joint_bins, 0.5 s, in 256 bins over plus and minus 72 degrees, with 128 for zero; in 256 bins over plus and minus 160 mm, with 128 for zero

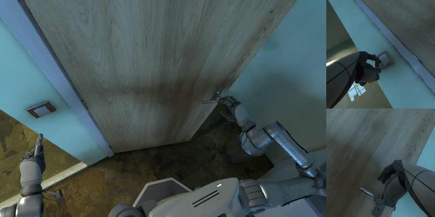R joints -16 76 34 142 -129 39 -133, 474 -304 1082, 68 25 -69, 68 12 72, 43, tips 14 21 134, 24 81 135, 6 81 135, -11 81 132. L joints 102 147 -120 124 -114 -14 -158, 427 536 1075, 82 2 -58, -58 3 -82, 0, tips 27 -86 102, 31 -119 131, 5 -44 71, -11 -41 63. Torso joints 649. Camera 142 163 1886, 42 -19 -89, -23 -97 10

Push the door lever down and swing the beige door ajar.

done
